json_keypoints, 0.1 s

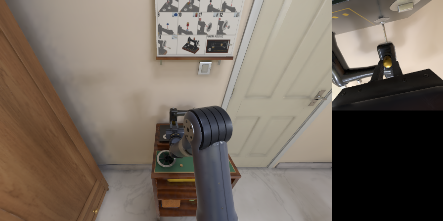R 628 102 165, 100 2 0, -2 100 -9, 24. Base. Head 0 32. Camera 30 154 644, 85 0 -53, 0 -100 0
{"arm": {"points": [508.5, 99.7, 164.5, 628.9, 80.1, 166.8, 628.1, 123.6, 163.0]}, "base": [0.0, 0.0, 0.000], "head": [0.001, 0.558]}

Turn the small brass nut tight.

{"arm": {"points": [508.9, 99.4, 165.0, 629.3, 82.7, 166.9, 628.6, 120.4, 163.6]}}
